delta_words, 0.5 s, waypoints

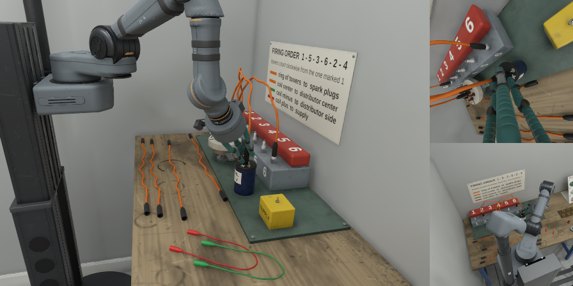R 104 369 844, 40 76 50, 43 33 -84, 29. Base. Camera 515, 1 37 93, 100 -3 0

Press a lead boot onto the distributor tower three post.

R left 32 up 37 near 17 tipnear 3 cw 7 tipleft 3 B500500500
